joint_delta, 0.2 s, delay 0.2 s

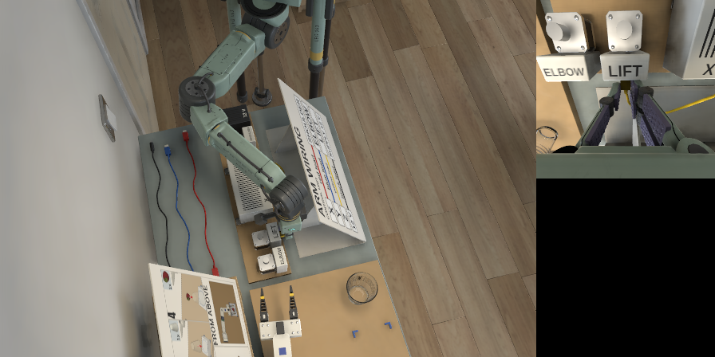R joints 21 102 -90 80 102 -93 -57, 782 194 64, 1 0 -100, -90 -43 0, 15. Torso joints 570. Base. Camera 1286 298 1504, -40 -12 -91, -24 97 -2

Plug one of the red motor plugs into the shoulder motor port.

R500501515489514489493512 B500500500
